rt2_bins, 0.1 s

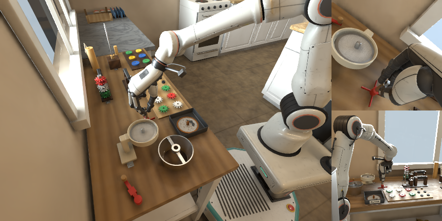R 615 -201 927, 0 0 -100, 98 21 0, 2, tips 21 56 177, 34 81 179, 9 78 177, -14 57 88, -30 57 79. Camera 623 316 1414, -13 -71 -70, -98 19 -1

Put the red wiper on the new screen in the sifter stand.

0 128 128 140 128 128 128 255 128 128 128 128 128 128 128 128 128 128 129 127 127 128 127
